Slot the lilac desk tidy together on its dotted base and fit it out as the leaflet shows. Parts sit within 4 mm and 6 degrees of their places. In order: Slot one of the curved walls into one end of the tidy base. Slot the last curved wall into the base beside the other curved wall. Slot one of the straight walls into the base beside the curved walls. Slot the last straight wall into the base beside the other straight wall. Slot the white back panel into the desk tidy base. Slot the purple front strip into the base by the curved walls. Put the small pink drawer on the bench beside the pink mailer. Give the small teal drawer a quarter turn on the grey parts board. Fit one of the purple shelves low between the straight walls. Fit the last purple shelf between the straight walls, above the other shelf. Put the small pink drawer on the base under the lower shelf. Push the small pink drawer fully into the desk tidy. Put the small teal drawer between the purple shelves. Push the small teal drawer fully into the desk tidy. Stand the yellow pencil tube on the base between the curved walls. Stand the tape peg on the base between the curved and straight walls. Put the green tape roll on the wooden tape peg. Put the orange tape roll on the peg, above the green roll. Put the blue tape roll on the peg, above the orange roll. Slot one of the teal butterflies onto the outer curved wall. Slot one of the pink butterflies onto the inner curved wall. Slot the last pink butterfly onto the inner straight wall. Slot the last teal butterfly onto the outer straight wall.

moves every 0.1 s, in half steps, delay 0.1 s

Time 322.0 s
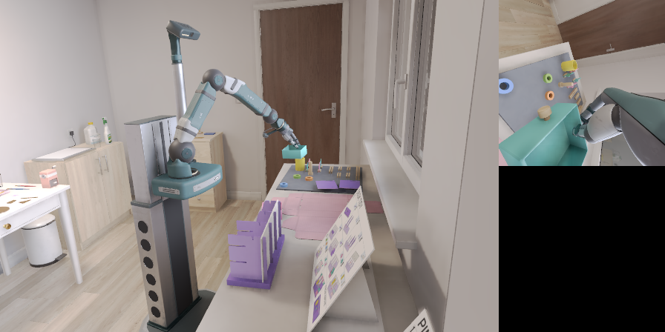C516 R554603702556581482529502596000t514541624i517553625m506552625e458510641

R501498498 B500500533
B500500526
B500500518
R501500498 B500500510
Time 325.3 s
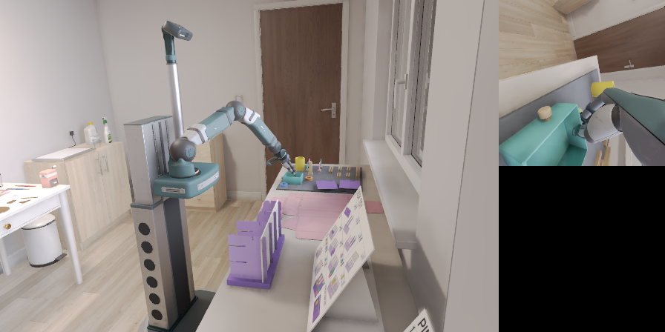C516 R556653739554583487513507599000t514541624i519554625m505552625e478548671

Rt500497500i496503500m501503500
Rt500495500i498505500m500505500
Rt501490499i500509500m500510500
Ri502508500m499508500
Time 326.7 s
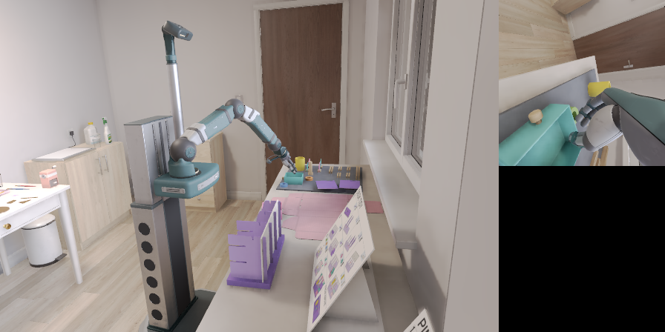C516 R556648739554583487513507599020t515529624i521564625m504564625e477545670

R502474501
R500492500
hold
R501500498
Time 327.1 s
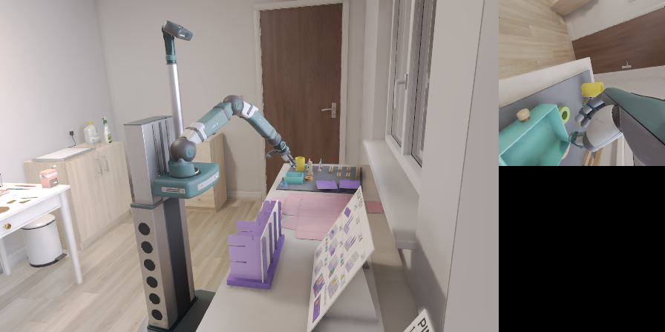C516 R556642739554583487513507599020t515529624i521564625m504564625e476541669

hold
Rt500499500i500502500m500502500
R501484498t500496500i500504500m500504500
R500458497
R503434485499502502500
R510420468494502501500
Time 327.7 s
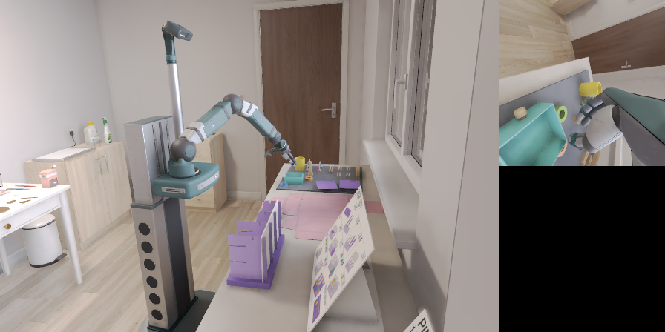C516 R556638739554583487514507599026t515526624i521567625m504567625e475539668

R519426445491502499500
R524446424488502499500
R529468408487502501500
R532486403486502500500
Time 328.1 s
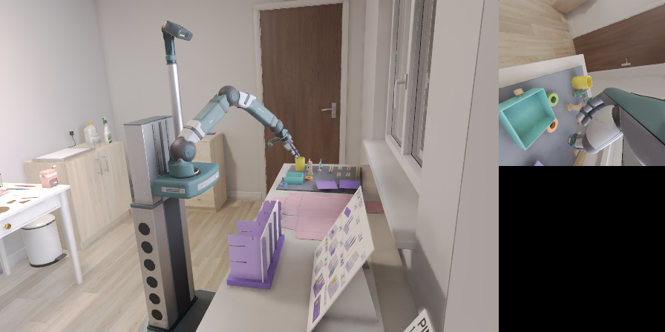C516 R559623728554582481515513598028t515525624i521568625m504568625e472528660

R535494399486504500500
R535496399487504501500
R534496397486504502500
R534496397486504502500
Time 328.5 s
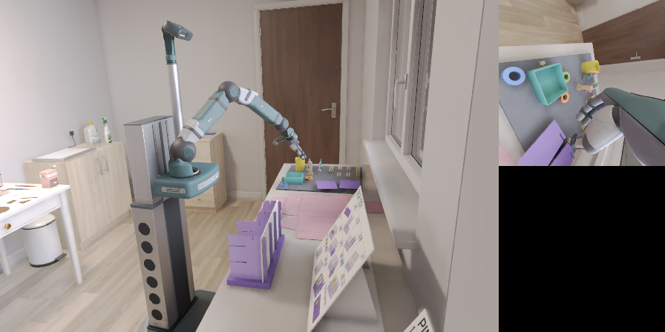C516 R566621706554580472517522596028t515525624i521568625m504568625e474524651

R536496398486504502500
R533496398486504502500
R533496398486504502500
R534496397488504504500
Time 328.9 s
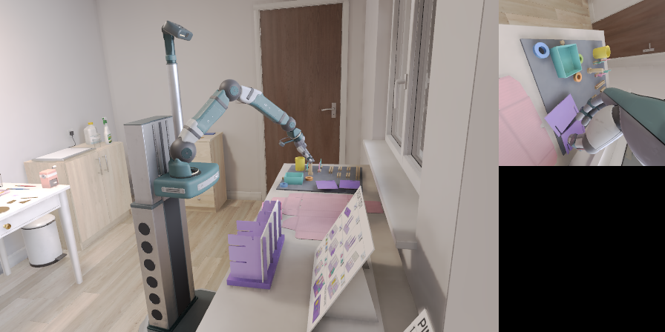C516 R573620684551577462519532593028t515525624i521568625m504568625e476522644

R536494398488504504500
R534496397488504504500
R527496396488502506500
R522496393488502506500
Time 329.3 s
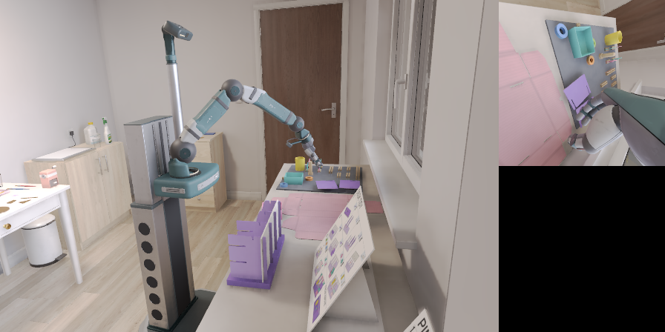C516 R579619665549575455520540589028t515525624i521568625m504568625e479522636

R513496392488502506500
R503496392488502506500
R495494393490502507500
R488494393490502507500
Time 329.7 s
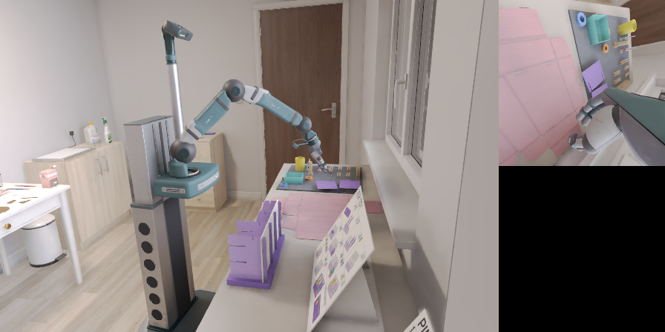C516 R582618639544573447519550585028t515525624i521568625m504568625e481521628

R480494393490502507500
R474494395491502509500
R471494396491502509500
R471496396491502509500
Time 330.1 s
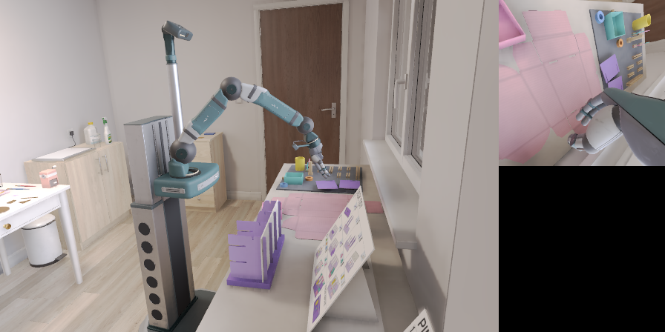C516 R578617616539571442517557581028t515525624i521568625m504568625e478519620

R471494396493502510500
R471494396493502510500
R471496396493502510500
R471496396495502511500
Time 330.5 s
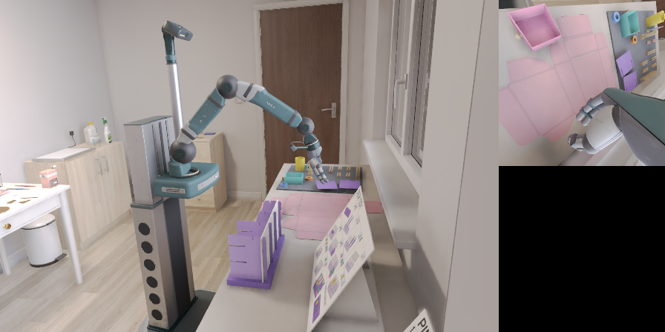C516 R571615594534571438514562577028t515525624i521568625m504568625e476516612

R469494395496502509500
R468494396496502509500
R463494400497502510500
R457494401497502510500
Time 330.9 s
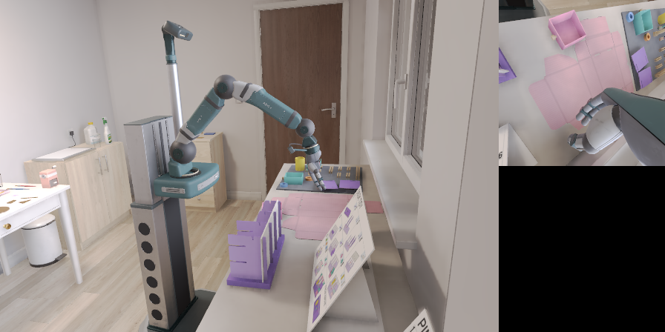C516 R564614572528571435510565575028t515525624i521568625m504568625e474516604

R449494405497502510500
R442494410499502512500
R435492415499500512500
R429492420500500510500
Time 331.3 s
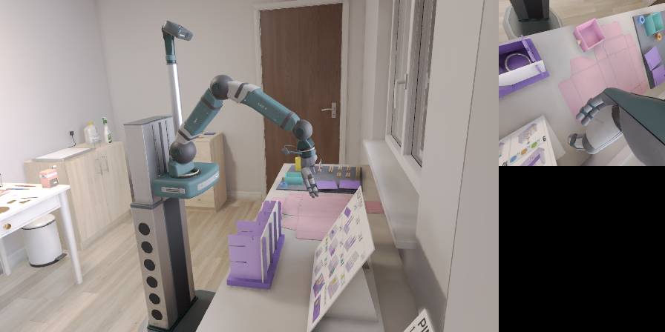C516 R553613552521572434505567574028t515525624i521568625m504568625e471516596

R423494426502500511500
R419494431502500511500
R420492433503502510500
R417494434503502510500
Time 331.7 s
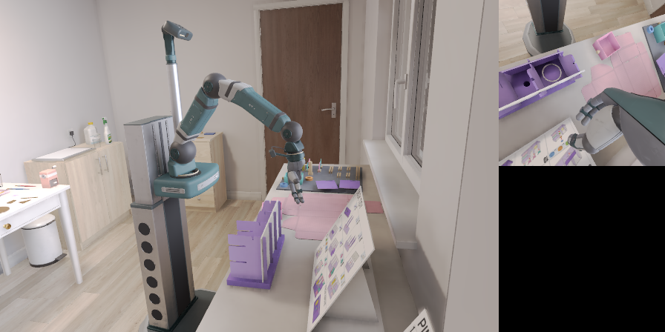C516 R538612538516574434500567575028t515525624i521568625m504568625e465513591

R418494432503502510500
R418494432506502509500
R417494434506502509500
R418492432507502507500
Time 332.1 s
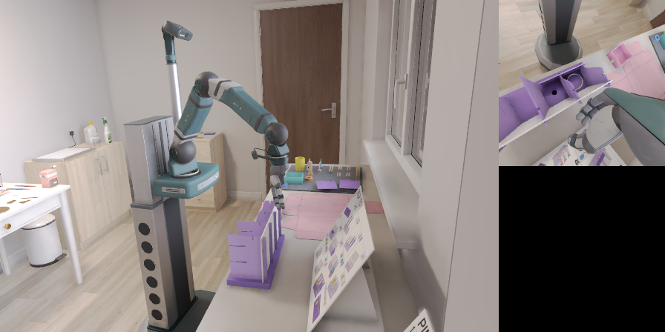C516 R518611522510577437495564577028t515525624i521568625m504568625e458512585

R420492433507504507500
R421494434507504507500
R432496444507502505500
R445496456505502503500
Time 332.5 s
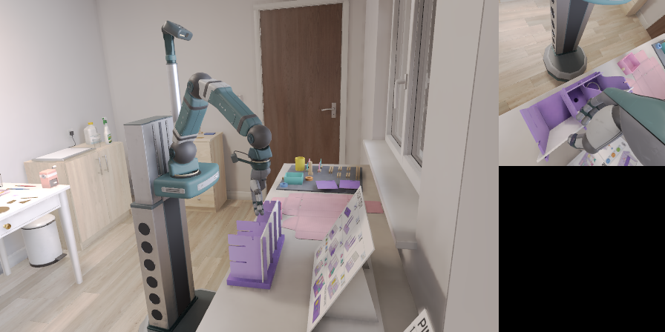C516 R499609507504580441493560580028t515525624i521568625m504568625e453513579

R467498474
R488498489
hold
hold
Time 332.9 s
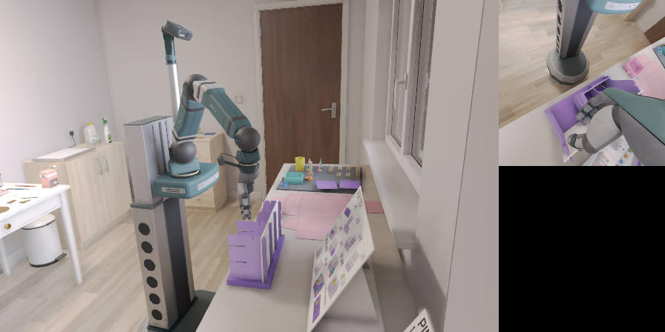C516 R491609501503582442493558581028t515525624i521568625m504568625e450514575

hold
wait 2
B500500504
B500500509
B500500516
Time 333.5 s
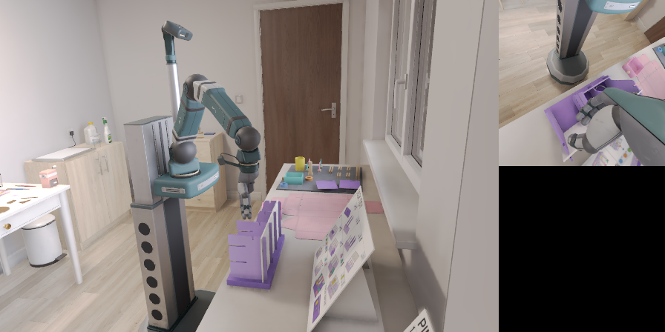C516 R492609501503582442493558581028t515525624i521568625m504568625e450514575

B500500522
R500500503 B500500528
B500500534
R502500501 B500500539
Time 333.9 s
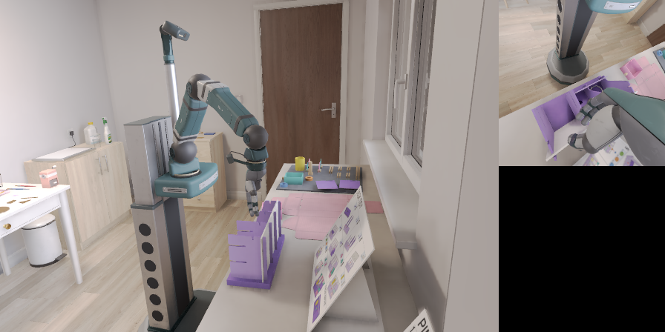C516 R499609507506582443488558581028t515525624i521568625m504568625e453514578

B500500544
B500500550
B500500555
B500500559
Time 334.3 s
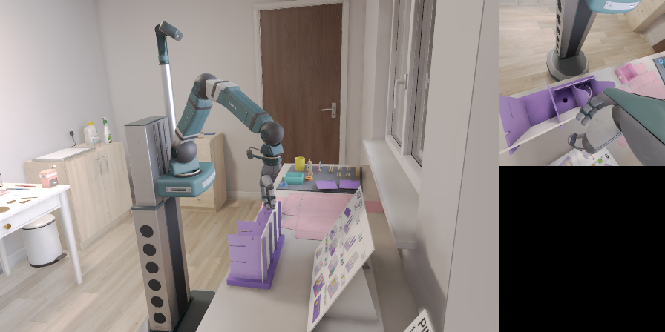C516 R514609520514582444477558578028t515525624i521568625m504568625e459514585

R502500501 B500500563
B500500567
B500500571
B500500574
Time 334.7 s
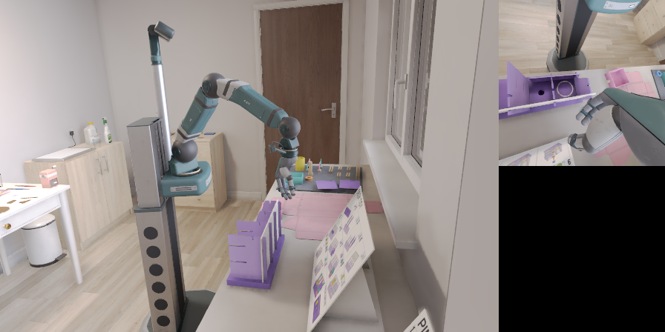C516 R532609543524582448463558573028t515525624i521568625m504568625e465514595

B500500576
B500500579
B500500581
B500500583
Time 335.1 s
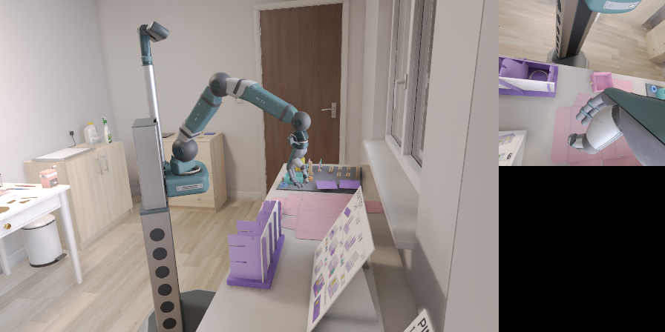C516 R547609574536582455447558562028t515525624i521568625m504568625e470514609

B500500584
B500500585
R499500502 B500500584
B500500584
